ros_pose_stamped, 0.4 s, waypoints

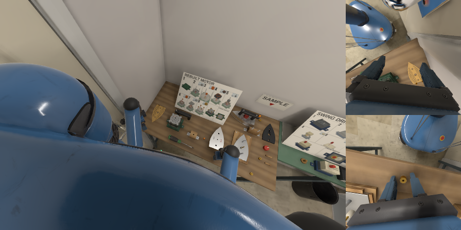R 324 -210 15, 0 0 -100, -38 92 0, 37. L 298 351 157, 1 0 -100, 61 79 0, 94. Base. Camera 88 26 903, 41 19 -89, 42 -91 0
right_pose: {position: {x: 0.3241, y: -0.2099, z: 0.0150}, orientation: {x: 0.196, y: -0.981, z: 0.001, w: 0.002}}
right_gripper: {position: 0.0366}
left_pose: {position: {x: 0.2984, y: 0.3511, z: 0.1569}, orientation: {x: 0.323, y: 0.947, z: 0.000, w: 0.003}}
left_gripper: {position: 0.0938}
base: {forward: 0.0000, left: 0.0000, turn_left: 0.000}

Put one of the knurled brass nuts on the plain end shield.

right_pose: {position: {x: 0.3242, y: -0.2099, z: 0.0148}, orientation: {x: 0.196, y: -0.981, z: 0.001, w: 0.002}}
right_gripper: {position: 0.0095}
left_pose: {position: {x: 0.2985, y: 0.3512, z: 0.1568}, orientation: {x: 0.323, y: 0.946, z: 0.000, w: 0.003}}
base: {forward: 0.0000, left: 0.0001, turn_left: 0.000}
